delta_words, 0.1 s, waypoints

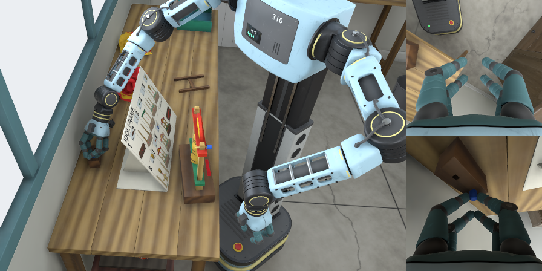R -334 1030 888, -25 82 -51, 90 0 -44, 9, tips 19 -14 131, 19 12 131, -19 6 131, -19 -6 131. L 207 907 533, 14 99 9, 53 0 -85, 24, tips 19 20 131, 19 -20 131, -19 -20 131, -19 20 131. Base. Camera 1098, 5 71 70, 100 -7 0

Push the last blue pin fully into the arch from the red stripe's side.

R up 1 tipaway 0 close 9t500510496i500484493m500486493r500514493 L right 0 open 1t500500500i500498500m500500500r500500500 B500500500
